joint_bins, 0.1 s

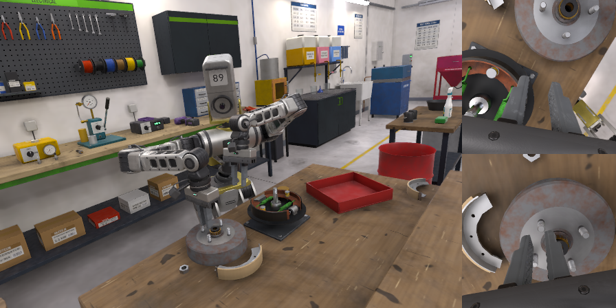R joints 105 55 -98 92 -80 94 -74, 472 -293 122, 0 2 -100, -93 -36 -1, 16. L joints 121 -3 -99 82 117 -74 25, 393 -129 187, 11 -17 -98, -84 -54 0, 25. Torso joints 306. Base. Camera 1226 -518 567, -88 39 -28, 43 90 -10

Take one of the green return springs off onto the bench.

128 128 128 129 127 128 130 37 128 136 128 132 131 115 109 45 128 128 128 128
